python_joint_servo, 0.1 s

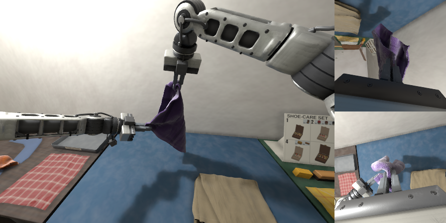R joints 115 17 -86 70 -88 92 60, 557 -57 1267, 39 7 -92, -8 -99 -10, 8. L joints 104 44 -125 95 17 18 56, 548 69 1080, 39 -84 -37, 91 30 28, 3. Torso joints 482. Base. Head -2 28. Camera 131 -3 1384, 88 -3 -47, -4 -100 0
right.servo_j([2.008, 0.290, -1.493, 1.218, -1.532, 1.611, 1.042])
right.gripper.move(0.008)
left.servo_j([1.817, 0.772, -2.182, 1.665, 0.300, 0.308, 0.980])
left.gripper.move(0.003)
torso.move(0.482)
base.move(0.000, 0.000, 0.000)
head.move(-0.035, 0.488)

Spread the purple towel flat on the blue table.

left.servo_j([2.038, 0.735, -2.366, 1.705, 0.241, 0.285, 1.076])
left.gripper.move(0.000)
